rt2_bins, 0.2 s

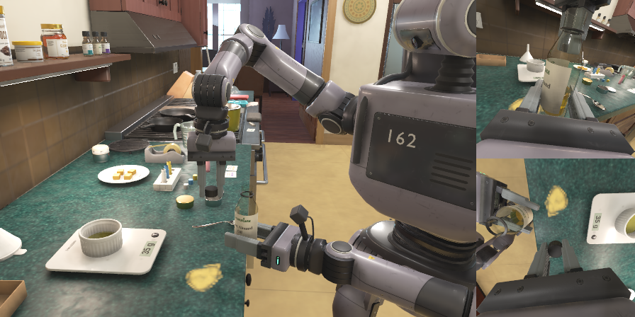R 439 -301 162, 0 -2 -100, 81 -59 1, 27. L 428 -228 85, 35 -94 0, -94 -35 0, 50. Camera 858 239 468, -64 -70 -33, -74 67 2

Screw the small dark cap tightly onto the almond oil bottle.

0 125 146 155 128 129 186 255 128 128 128 128 128 128 147
